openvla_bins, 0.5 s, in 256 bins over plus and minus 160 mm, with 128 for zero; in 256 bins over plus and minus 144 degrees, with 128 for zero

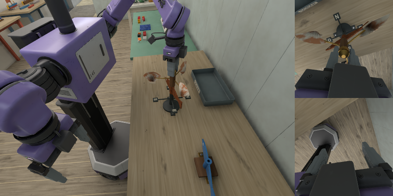R -192 149 372, 9 69 72, -26 71 -65, 94. L 108 -115 617, 8 69 72, -50 65 -57, 28. Base. Camera 1402, -8 -69 -72

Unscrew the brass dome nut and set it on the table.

128 128 128 128 128 128 255 128 128 128 124 91 89 0 128 128 128
